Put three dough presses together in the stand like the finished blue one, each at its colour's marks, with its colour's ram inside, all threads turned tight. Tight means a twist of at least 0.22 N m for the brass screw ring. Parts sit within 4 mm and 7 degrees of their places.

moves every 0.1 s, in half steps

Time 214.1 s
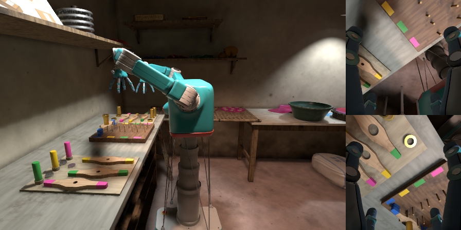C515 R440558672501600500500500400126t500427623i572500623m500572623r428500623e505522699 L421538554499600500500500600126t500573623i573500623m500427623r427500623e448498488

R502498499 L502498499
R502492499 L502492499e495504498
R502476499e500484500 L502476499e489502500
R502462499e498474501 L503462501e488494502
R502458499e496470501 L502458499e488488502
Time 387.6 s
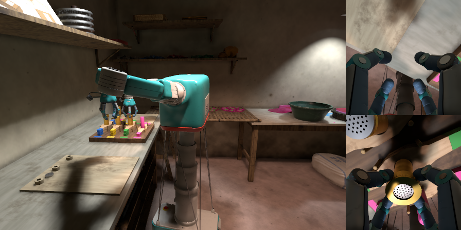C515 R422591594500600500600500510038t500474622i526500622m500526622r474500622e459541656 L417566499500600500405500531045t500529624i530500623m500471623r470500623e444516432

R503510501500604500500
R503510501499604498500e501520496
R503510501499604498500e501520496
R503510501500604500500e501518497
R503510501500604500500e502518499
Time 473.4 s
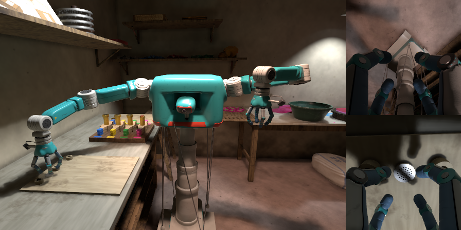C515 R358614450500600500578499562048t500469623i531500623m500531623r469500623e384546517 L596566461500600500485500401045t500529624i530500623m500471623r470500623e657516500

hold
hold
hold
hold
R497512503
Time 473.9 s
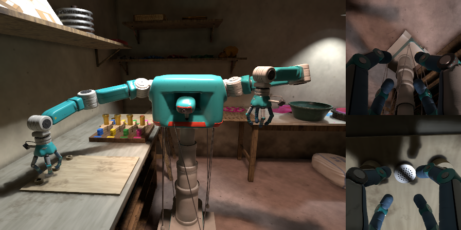C515 R358614450500600500579500562048t500469623i531500623m500531623r469500623e384546517 L596566461500600500485500401045t500529624i530500623m500471623r470500623e657516500

R494528506498500501500
R496534506
R499528503
R501516502
hold
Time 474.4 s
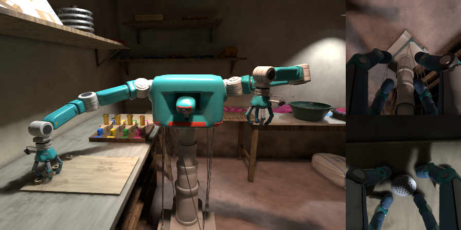C515 R357621451500600500579501562048t500469623i531500623m500531623r469500623e384550516 L596566462500600500485500401045t500529624i530500623m500471623r470500623e657516500

hold
hold
Rt500504500i496500500m500495500r505500500
hold
Rt500504500i496500500r505500500
R500504500t500504500i496500500m500495500r505500500
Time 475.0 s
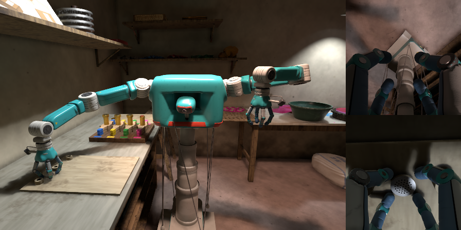C515 R357621451500600500579500562041t500473623i529500623m500528623r473500623e385550516 L596566462500600500485500401045t500529624i530500623m500471623r470500623e657516500

Rt500504500i496500500m500495500r505500500
Rt500504500i496500500
Ri496500500m500496500
Ri496500500
Rt500503499i495500499m500495498r506500498
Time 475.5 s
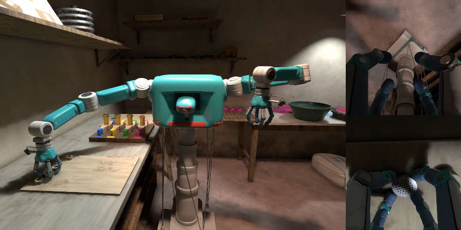C515 R357621451500600499579500562033t500477623i524500623m500524623r477500623e385550516 L596566462500600500485500401045t500529624i530500623m500471623r470500623e657516500

Rt500507497i490500496m500489496r512500495
R498500501t500511495i485500493m500484493r516500492
R500494500i486500494r515500494
R501480502r514500494
R503456503
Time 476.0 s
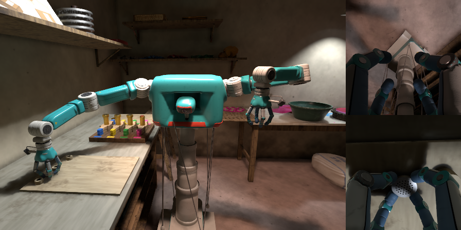C515 R357620451500600500578500562029t500479622i522500622m500522622r480500622e384549516 L595566461500600501485501401045t500529624i530500623m500471623r470500623e657516500

R515434505
R532418512
R551418518
R569428522
R579438525502500499500
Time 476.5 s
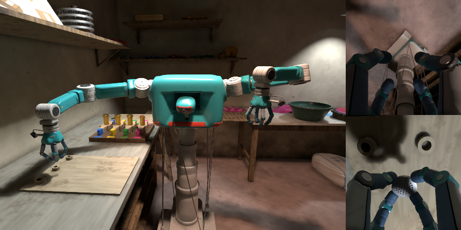C515 R368601454500600499579501562029t500479622i522500622m500522622r480500622e379538526 L596566462500600500485500401045t500529624i530500623m500471623r470500623e657516500

R583442526
R583442526
R584442528
R584442528
R581442527
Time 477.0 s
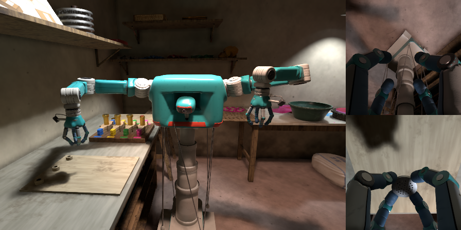C515 R391585462500600500579500562029t500479622i522500622m500522622r480500622e377529532 L596566462500600500485501401045t500529624i530500623m500471623r470500623e657516500

R572448524
R557460518
R536474513
R515488505
hold
